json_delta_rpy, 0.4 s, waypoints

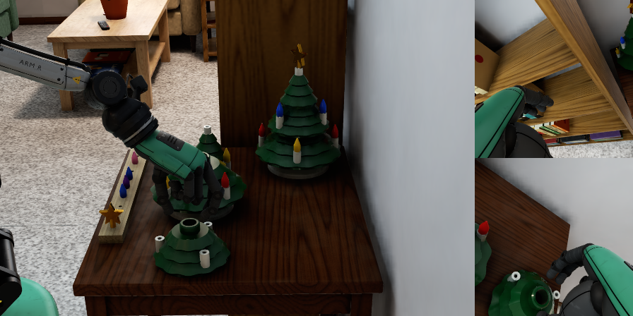R 421 -616 91, 1 0 -100, 87 -50 1, 44, tips 15 17 124, 24 76 125, 6 77 125, -10 40 66, -21 39 59. L 490 -84 323, 0 0 -100, -100 0 0, 96, tips 15 12 123, 21 -106 124, 4 -106 125, -13 -107 122, -28 -104 102. Camera 169 -1526 605, 31 85 -42, 93 -36 -3

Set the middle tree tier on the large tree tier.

{"right": {"position": {"x": 1.5, "y": 0.3, "z": -26.2}, "rotation": {"roll": -0.1, "pitch": 0.3, "yaw": 0.1}, "thumb": {"thumb_x": 0.1, "thumb_y": 0.1, "thumb_z": 0.0}, "index": {"index_x": 0.0, "index_y": -0.3, "index_z": 0.0}, "middle": {"middle_x": -0.1, "middle_y": -0.4, "middle_z": 0.1}, "ring": {"ring_x": -0.1, "ring_y": 0.3, "ring_z": -0.5}, "little": {"little_x": 0.2, "little_y": -0.1, "little_z": -0.1}}, "left": {"position": {"x": 0.2, "y": -0.2, "z": -0.1}}}
